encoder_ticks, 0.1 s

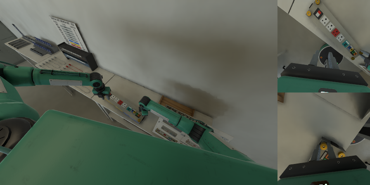R joints 35 8 -76 81 -144 85 140, 451 54 54, 0 -1 -100, -95 -32 0, 24. L joints 84 70 -116 121 71 -64 -113, 428 360 234, 0 -1 -100, 21 -98 0, 32. Torso joints 876. Base. Head 14 55. Camera 126 20 856, 55 14 -82, 24 -97 0
2449,2136,1186,2973,406,3020,3643,24,3003,2847,728,3420,2855,1318,764,32,876,0,0,2048,2208,2675

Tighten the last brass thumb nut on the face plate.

2449,2135,1187,2972,407,3021,3643,14,3003,2847,728,3420,2854,1318,764,32,876,0,0,2048,2208,2675
